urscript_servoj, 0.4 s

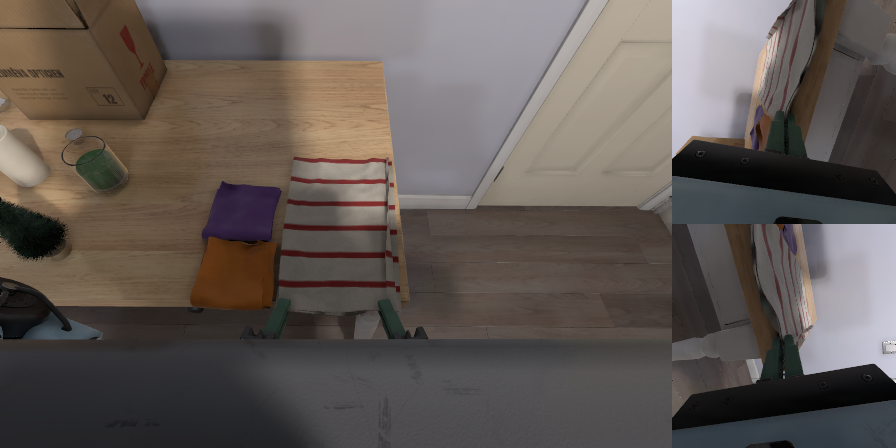R joints 39 39 -92 122 -60 -73 7, 335 -84 783, 93 25 -27, 28 0 96, 4. L joints 70 31 -127 122 -49 -96 24, 338 89 783, 93 -25 -26, -27 -1 -96, 3. Torso joints 438. Base. Head 0 58. Camera 165 0 1334, 53 0 -85, 0 -100 0
servoj([0.6893, 0.6787, -1.6018, 2.1310, -1.0465, -1.2758, 0.1194]) # right
rq_move(245) # right
servoj([1.2202, 0.5349, -2.2105, 2.1256, -0.8477, -1.6776, 0.4237]) # left
rq_move(249) # left
set_torso([0.438])
set_base([0.000, 0.000, 0.0000])
set_head([-0.0008, 1.0179])

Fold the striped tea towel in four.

servoj([0.7128, 0.6856, -1.5819, 2.1703, -0.9647, -1.2733, 0.0778]) # right
rq_move(255) # right
servoj([1.2193, 0.5712, -2.1518, 2.1654, -0.8060, -1.6265, 0.3865]) # left
rq_move(254) # left
